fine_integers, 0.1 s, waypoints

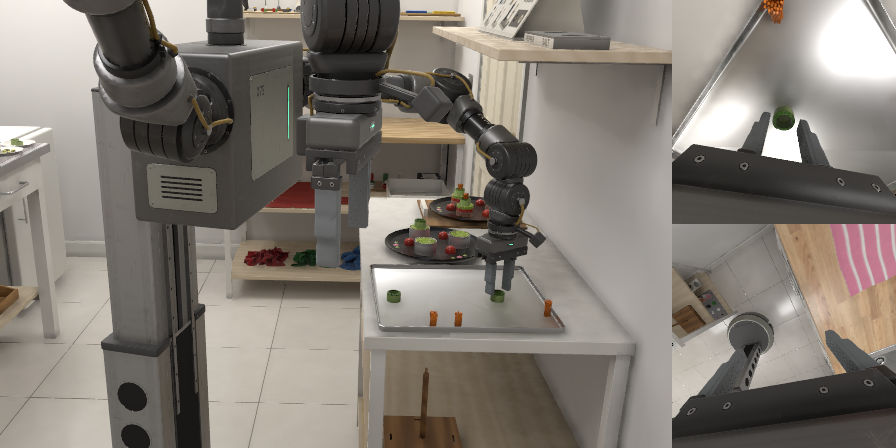R 386 -507 1302, 0 0 -100, 0 -100 0, 110. L 530 353 916, 0 0 -100, -70 -71 0, 38. Base. Camera 541 -1146 1521, -24 92 -30, 97 25 2
38603,-50747,130192,-31412,3,-3,11000,52997,35299,91632,-29057,11875,16,3836,0,0,0

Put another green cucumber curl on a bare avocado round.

38685,-50705,130154,-31415,0,-5,11000,53067,35424,90418,-29077,11872,-50,3339,3,1,-3
